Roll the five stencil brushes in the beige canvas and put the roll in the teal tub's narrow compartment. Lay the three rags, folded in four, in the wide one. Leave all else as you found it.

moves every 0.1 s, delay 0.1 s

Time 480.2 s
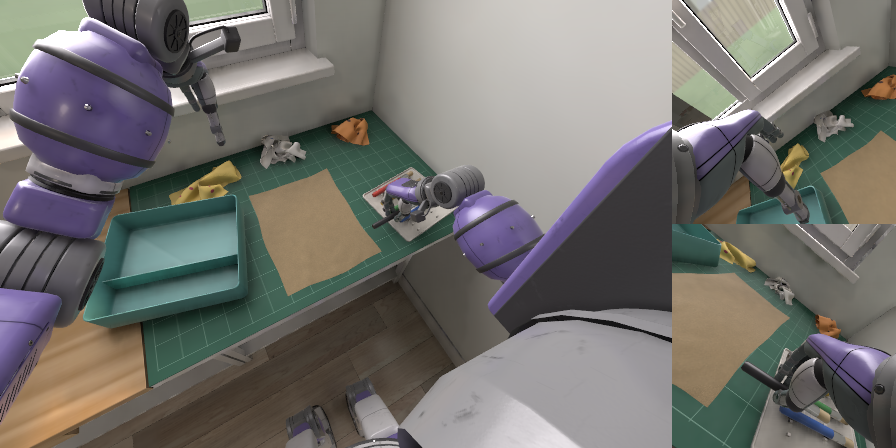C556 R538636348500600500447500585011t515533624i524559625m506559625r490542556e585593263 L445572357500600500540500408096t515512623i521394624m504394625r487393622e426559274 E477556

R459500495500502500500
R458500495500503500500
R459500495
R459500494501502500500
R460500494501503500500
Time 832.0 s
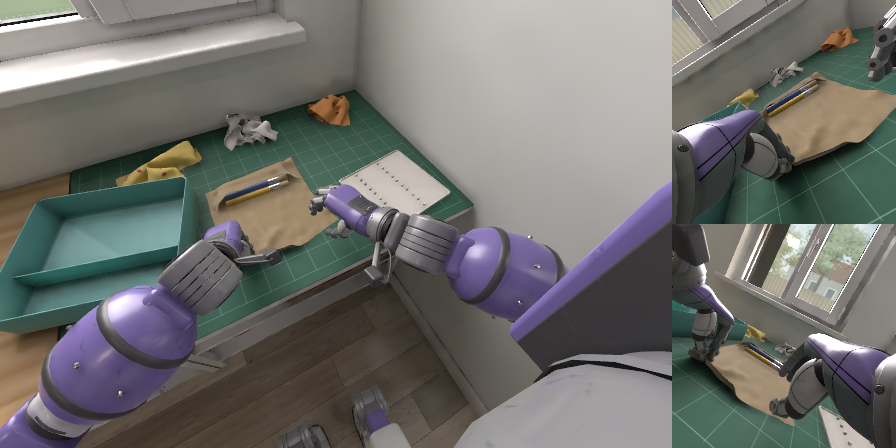C556 R491609326456585528447450568035t515522624i521572625m504572625r487573622e595585267 L452620313505599513543510410000t514457624i522449626m505449625r487453622e409589230 E477556

R489505492502499502500 L499486500509503502500
R486507490503500503500 L499486500509504502500
R485507490503500503500 L499486500510504502500
R485507490502500502500 L499486500510503501500
R486506490502500502500 L500487500509503501500
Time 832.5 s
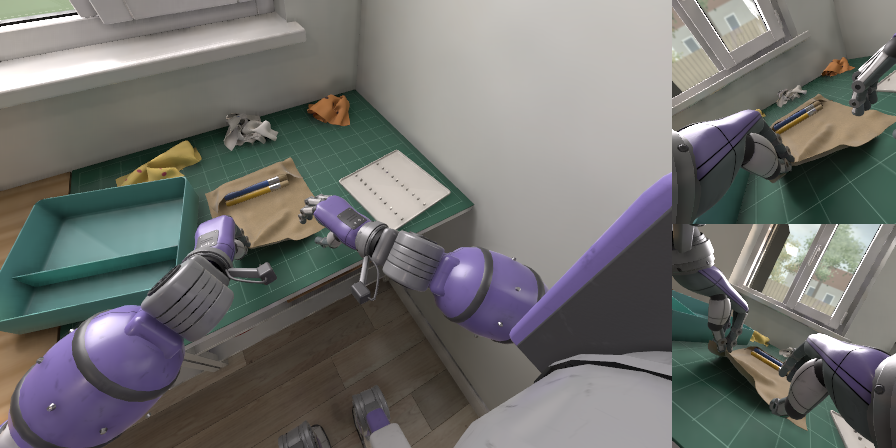C556 R485612322453582531448446566035t515522624i521572625m504572625r487573622e590591261 L452613314503595530536527411000t514457624i522449626m505449625r487453622e406588225 E477556

R486507490502500503500 L500487501509503502500
R489506492502499502500 L499490500507503501500
R492504494 L499493500505502501500
R496502497501500501500 L500496500503501500500
hold
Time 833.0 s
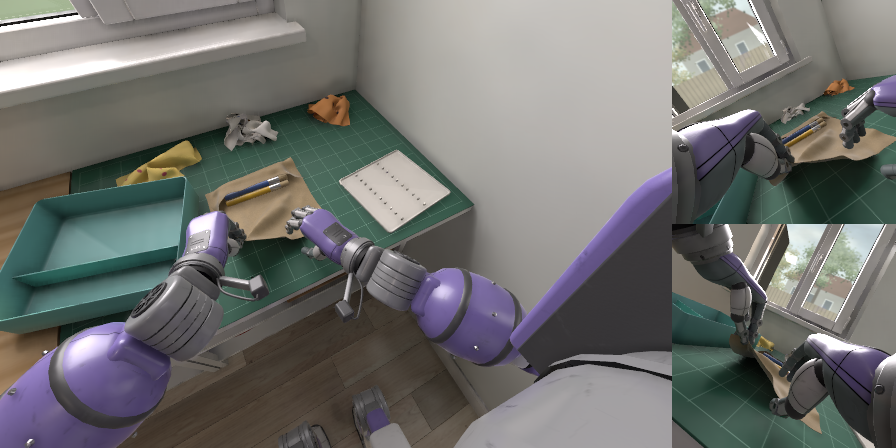C556 R479615318450580533450442564035t515522624i521572625m504572625r487573622e584596255 L451607315503590543532540414000t513457624i522450626m505449625r487453622e404587221 E477556

hold
hold
hold
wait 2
L499501500
hold
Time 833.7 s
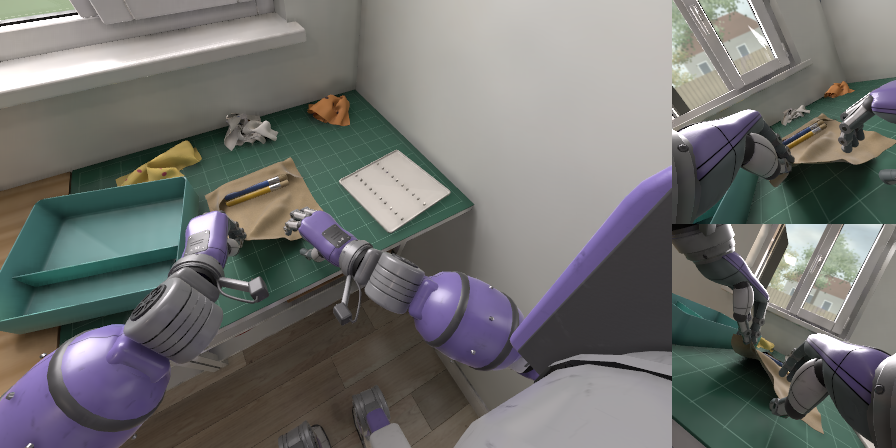C556 R479615318449579534450441564035t515522624i521572625m504572625r487573622e583597253 L452607315503590544531541414000t513457624i522450626m505449625r487453622e404587220 E477556

L500500500
hold
Rt500497500i500503500m500503500r500503500
R497501501501500500500t500492500i500507500m500507500r500507500
R493502502502500501500
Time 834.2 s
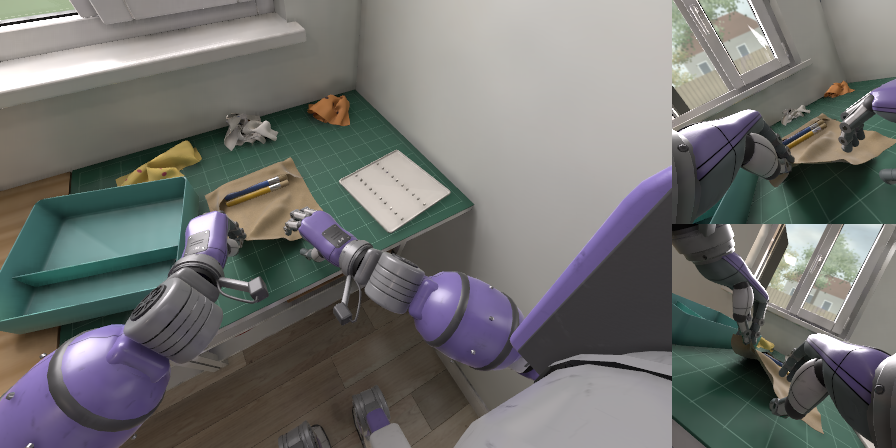C556 R479615318449579534450441564036t515521624i521573625m504573625r487573622e583596253 L451607315503590544531540414000t513457624i522450626m505449625r487453622e404587220 E477556

R489503504503500502500
R486504505503500503500
R485504506503500503500
R486504507503500503500
R488503509503500502500
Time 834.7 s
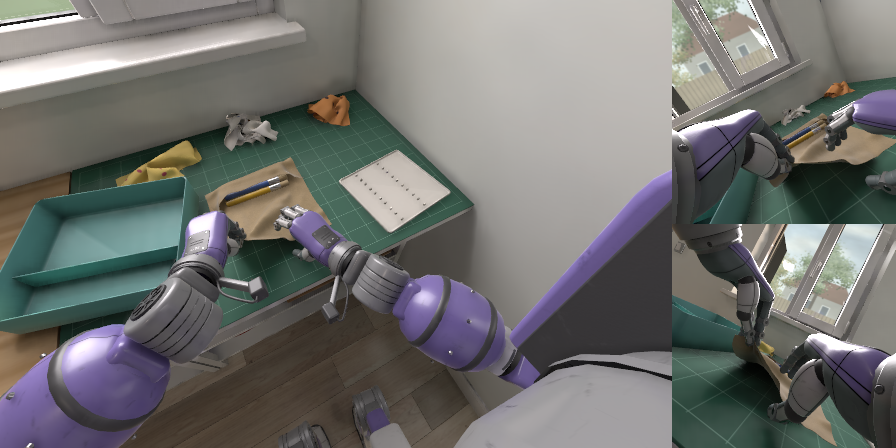C556 R473616320446576537453436561050t515514624i521579625m504579625r487579622e576600252 L451607315503590544531541414000t513457624i522450626m505449625r487453622e404587220 E477556

R490502512
R492501513501500501500
R493502513
R494501513
R496501512
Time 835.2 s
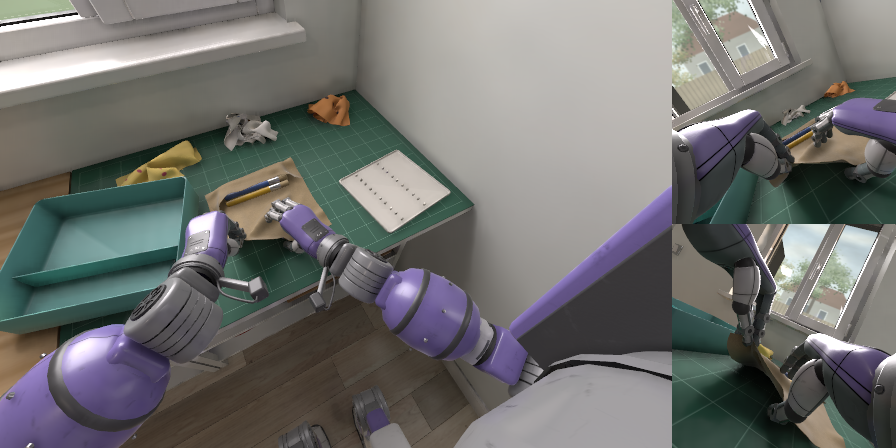C556 R468618326445573540454434559050t515514624i521579625m504579625r487580622e570602255 L451607315503590544531541414000t513457624i522450626m505449625r487453622e404587220 E477556

R501501511
R506500509500501499500
R510500508500501498500
R511500508500501498500e511494509
R511500508
